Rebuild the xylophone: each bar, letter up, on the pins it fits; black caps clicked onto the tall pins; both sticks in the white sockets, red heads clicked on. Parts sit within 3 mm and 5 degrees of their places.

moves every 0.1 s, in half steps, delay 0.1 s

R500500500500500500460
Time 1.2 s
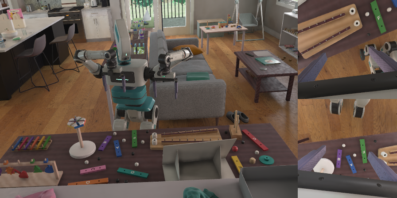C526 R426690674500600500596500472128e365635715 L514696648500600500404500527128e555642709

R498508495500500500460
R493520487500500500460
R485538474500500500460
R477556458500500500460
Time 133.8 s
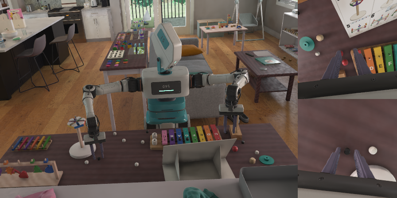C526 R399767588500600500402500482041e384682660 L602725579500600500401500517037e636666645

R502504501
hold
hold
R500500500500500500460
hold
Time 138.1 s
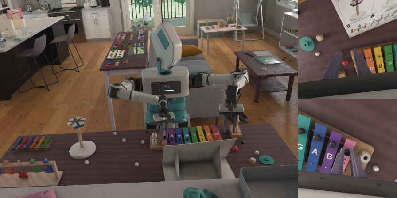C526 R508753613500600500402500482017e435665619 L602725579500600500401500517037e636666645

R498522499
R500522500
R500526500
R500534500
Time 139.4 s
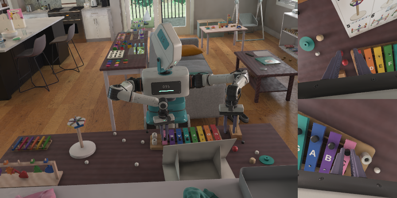C526 R507755613500600500402500482017e435667619 L602725579500600500401500517037e636666645

R500494500500500500512 L508504493499510497504
R500492500 L518510483497522496500
R500480500 L530518466495536493500
R498464499 L541522454492550489500
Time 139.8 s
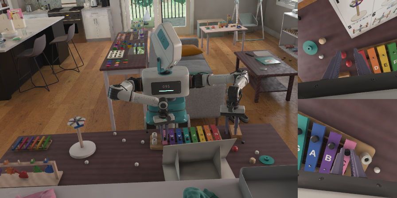C526 R507754613500600500402500482027e436667619 L605726576502600498404503528037e636667645

R488448498e485468515 L546524448492558489500
R475434496 L551526443492562489500
R449438489 L551526443494562486500
R424456482 L548526444493562483500e490506485
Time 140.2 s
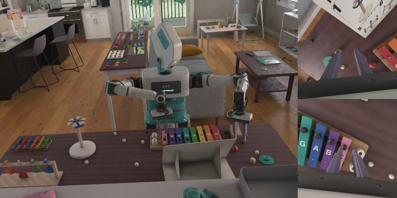C526 R503742612500600499402500481029e432661622 L616732564508599491426512567041e634669642

R408474478 L548524444494562481500
R403486478 L551524443494562481500
R403494478 L551526443497562480500
R403498478 L551526443498560478500
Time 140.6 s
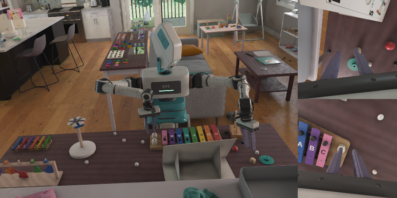C526 R483736607501600500402500482029e414661631 L627737552515597482467522592041e632672638

R403500478 L548526444499560477500
R403500478 L547526446500560475500
R403500478e451514549 L546528448500558475500e479516480
R401500477e458514548 L544530448501558473500e479518480
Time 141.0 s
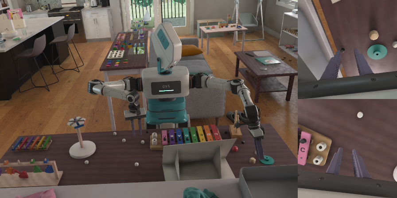C526 R461736602501600500402501481029e399666642 L638743540522594474515523596041e627677633

R404500476e463518544 L542534452502558471500e477524479
R404502476e469518540 L537536456504558471500
R409500479 L531540462504554471500
R417498481 L525542470503550472500
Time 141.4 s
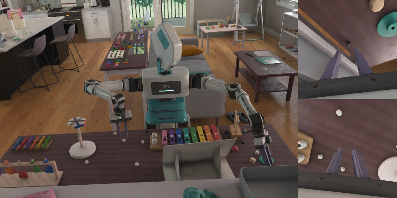C526 R440736597501600500402501482029e391670652 L646751530528590466559511580041e622682627

R438500485 L517534482504538480500
R460500490 L507524490502524488500
R481500497 L500514496499512493500
R496500500 L500506500499504497500
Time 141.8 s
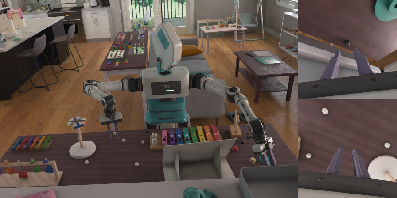C526 R428736594500600500402500482029e387672657 L649758526531587461578500563041e620687626

L502500501
hold
L500500500
L500510500
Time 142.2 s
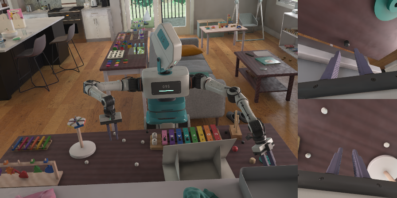C526 R427736594500600500402500482029e387672657 L649758526531587461578500562041e621687626

L500522500
L500532500
L500538500
L500534500
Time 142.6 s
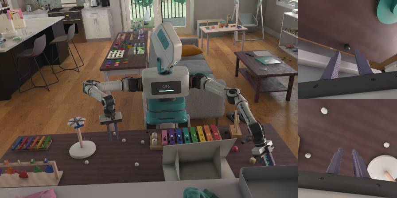C526 R428736594500600500402500482029e387672657 L650763526531587461578500562041e620690626

L500524500
L500512500
hold
hold
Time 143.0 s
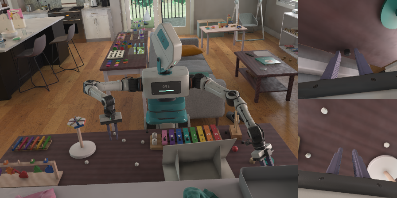C526 R428736594500600500402500482029e387672657 L649768526531587461578500562041e619693625

hold
L500498500500500500460
hold
hold
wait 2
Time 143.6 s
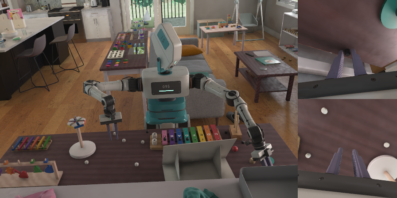C526 R428736594500600500402500482029e387672657 L649768526531587461578500562018e619693625

hold
L500492500
L500474500500498500500
L500448509
Re500502500 L500424521502494501500e533446522
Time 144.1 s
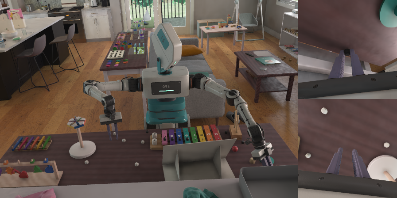C526 R428736594500600500402500482029e387672657 L649765526531586461578500563017e619691626

L502414542502492501500e545434538
L502418564502490501500
L500432584502490501500
L501448596502492501500
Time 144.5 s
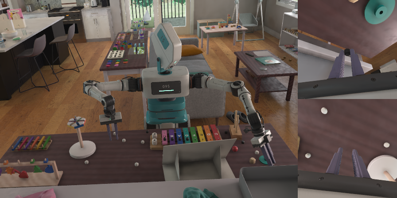C526 R427736594500600500402500482029e387673657 L650747535533586463575500567017e630678635

L502458603502492501500
L502466606502492501500
L497470607502492501500
L488470607502490501500
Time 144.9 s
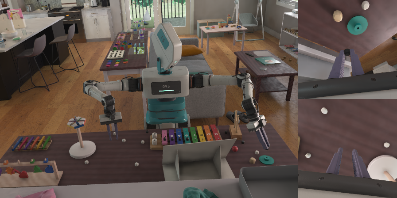C526 R428736594500600500402500482029e387673657 L650737557535586464570500571017e644675654

L475468602504490502500
L461468595504490502500
L445466586502490501500e509500534
L430466576503490499500
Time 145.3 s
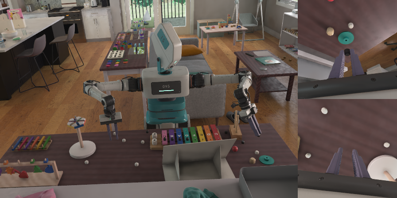C526 R428736594500600500402500482029e387673657 L644730580537587467565501576017e651678670

L417466562503492499500
L407470547502492501500
L400472539502492501500
L397476536504492502500e469448443
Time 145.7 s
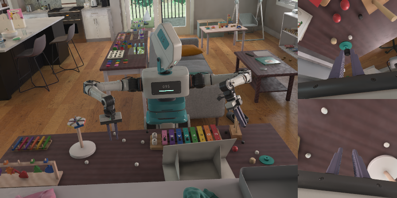C526 R428736594500600500402500482029e387673657 L626723594540586469560501580017e650675669

L398492534502490501500e462446436
L399514532502490501500e454454430
L412544528502490501500
L434574521502488501500
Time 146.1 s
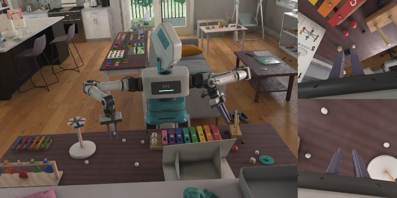C526 R428736594500600500402500482029e387673657 L604721601542586472555500584017e642664656

L459594512502490501500
L481602506499492502500
L492588502499494502500
L497562501e491518484
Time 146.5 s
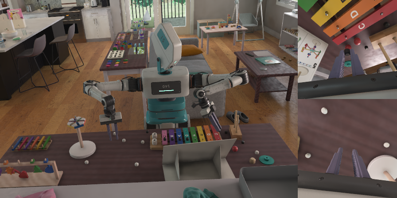C526 R428736594500600500402500482029e387673657 L594740605545586476548500588017e635667643

L499534502500498500500
L499512502
hold
hold
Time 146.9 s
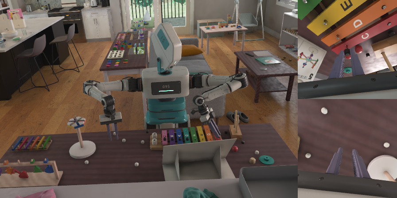C526 R428736594500600500402500482029e387673657 L594749605545586477546500589017e633670640

L501508498
L501518498501500503500
L501522498
L500522500500500500500
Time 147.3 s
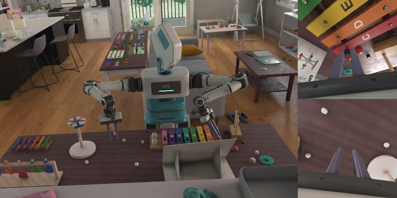C526 R428736594500600500402500482029e387673657 L594751605544587477546500589017e633671640

L500530500
L500540500
L504536497
L501536498
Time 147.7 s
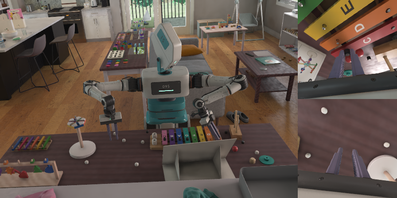C526 R427736594500600500402500482029e387673657 L594754605545586477545500589017e632673639

L501538498
hold
hold
hold
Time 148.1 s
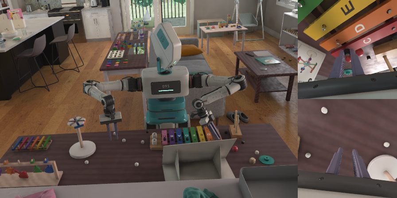C526 R427736594500600499402500482029e387673657 L594754605547585476545500589017e632673638

L501518498
L501500498
L501496498
hold
hold
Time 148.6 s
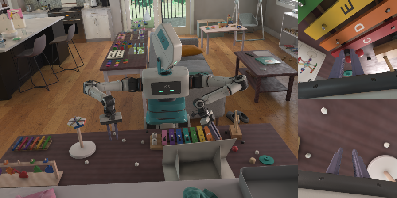C526 R428736594500600500402500482029e387673657 L594754605544587477546500589017e633673639

hold
L501496498500500500512
hold
hold
hold
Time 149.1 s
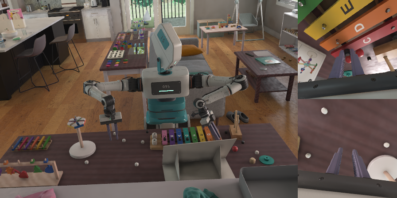C526 R428736594500600500402500482029e387673657 L594754605544587477546500589026e633673640

L499496502
L500486500
L500472500
L503462495504500509500
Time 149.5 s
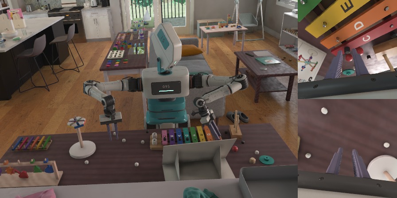C526 R428736594500600500402500482029e387673657 L594751605544587477546500589029e633672640

L506460489510500519500
L512466482514500525500
L518472475514500528500
L521476470516500529500
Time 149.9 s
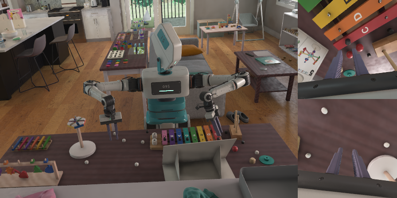C526 R428736594500600500402500482029e387673657 L596743602530594484546500589029e639671648

L521476468516500529500e517502527
L520478467513500530500
L518480471513500527500
L516486479510500519500
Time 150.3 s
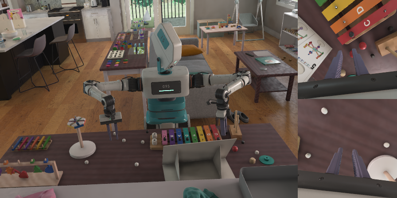C526 R428736594500600500402500482029e387673657 L601738595508600496546500589029e644672655

L510490485505500512500
hold
hold
L500500500
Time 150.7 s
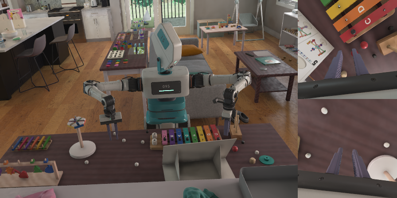C526 R428736594500600500402500482029e387673657 L602736592499600500546500589029e644673655

hold
B499500500
B491500500
B477500500
B462500500
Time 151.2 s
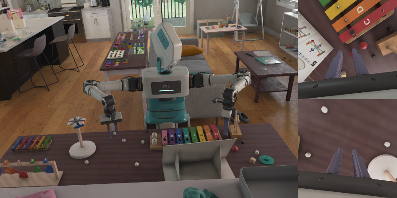C526 R428736596500600500402500482029e387673658 L602736594500600500546500589029e644673656

B451500500
B446500499
B446500499
B452500500
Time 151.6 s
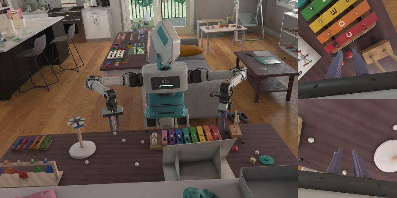C526 R428736618500600500402500482029e387673679 L602736617500600500546500589029e644673676

B463500500
B477500500
B491500500
hold
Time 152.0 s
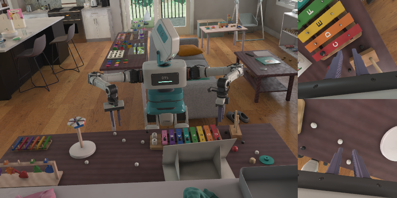C526 R428736633500600499402500482029e387673696 L603736631500600499546501589029e644673694

hold
hold
hold
hold
L501500498500498500512
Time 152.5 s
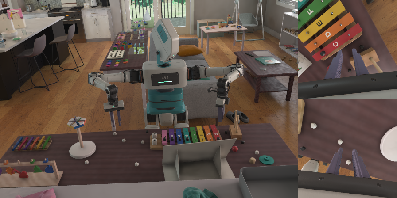C526 R428736633500600500402500482029e387673696 L603736631500600500546500589029e644673693

L507502495500492500500
L516506491500482500500
L529514484500468500500
L539518478500454500500
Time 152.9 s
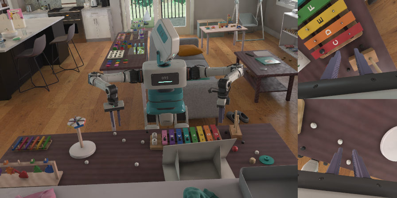C526 R428736633500600500402500482029e387673696 L604736630500600500539500592041e644673694

L545520472500446500500
L547520471500444500500
L547522471500442500500
L547522471500442500500e497502494
